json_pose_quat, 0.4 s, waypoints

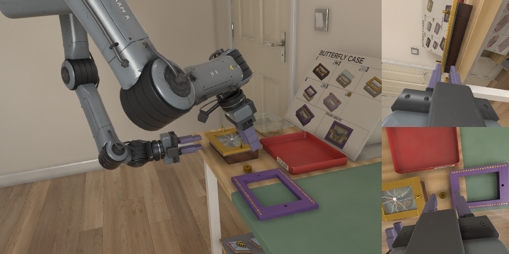R 443 -98 99, 36 0 -93, 0 -100 0, 45. L 347 119 33, 100 2 0, 0 0 -100, 22. Base. Camera 90 -893 474, 21 91 -35, 96 -26 -9
{"right": {"position": [0.443, -0.098, 0.099], "rotation": [0.000, -0.983, 0.000, -0.186], "gripper": 0.045}, "left": {"position": [0.347, 0.119, 0.033], "rotation": [0.504, -0.506, 0.495, -0.495], "gripper": 0.022}, "base": [0.000, 0.000, 0.000]}

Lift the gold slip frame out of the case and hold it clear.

{"right": {"position": [0.448, -0.005, 0.095], "rotation": [0.002, -0.983, -0.008, -0.186]}}
